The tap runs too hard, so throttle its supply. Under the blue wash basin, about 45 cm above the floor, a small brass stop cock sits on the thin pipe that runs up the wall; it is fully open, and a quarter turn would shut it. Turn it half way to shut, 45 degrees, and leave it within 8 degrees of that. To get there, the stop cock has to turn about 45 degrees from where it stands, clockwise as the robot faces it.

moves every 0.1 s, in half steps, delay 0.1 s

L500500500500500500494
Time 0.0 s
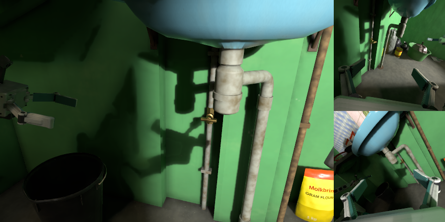C521 R552530291475507597588543519144e502529175 L437549381596529505507496400144e338495310

L509502507498496501500
L524504518494488502484
L547508531488478503500
L564512543482468503490
L575516548479460502500
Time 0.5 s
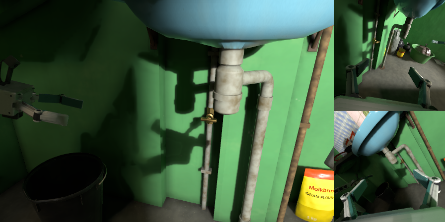C521 R552530291475507597588543519144e502529175 L442550384595530511514492401124e338496311

L582516549480456497490
L584516544481456495500e531542518
L586514539481456490490
L586514533482458486500
L586514526482458481490
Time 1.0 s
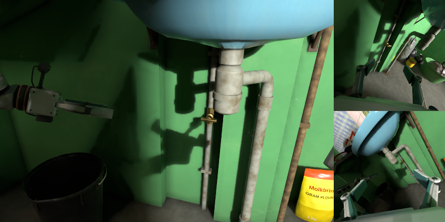C521 R552530291475507597588544519144e502529175 L460554394588531535543476413097e344504315

L583516519485460478500
L581518513486462475500e574564486
L561514508489472478500
L537508502492484486500
hold
